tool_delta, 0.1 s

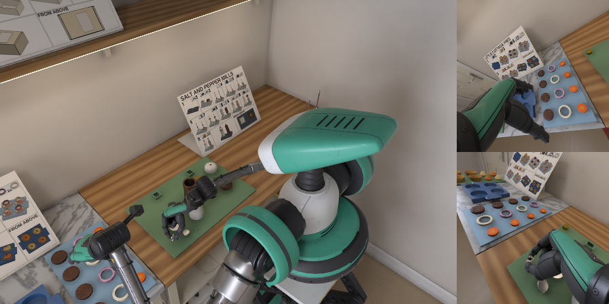R -196 984 694, -10 90 -43, -97 0 24, 4, tips 15 31 124, 16 57 125, 7 43 69, -10 41 61, -21 40 55. L -334 798 481, 0 100 0, 88 0 -47, 96, tips 15 12 123, 21 -106 124, 4 -106 125, -13 -107 122, -28 -104 102. Base. Camera 1037, 0 65 76, 100 0 0

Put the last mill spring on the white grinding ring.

R506500487500500500496t501503499i501497499m500500501r500499501l500500500 L500500500 B500500500
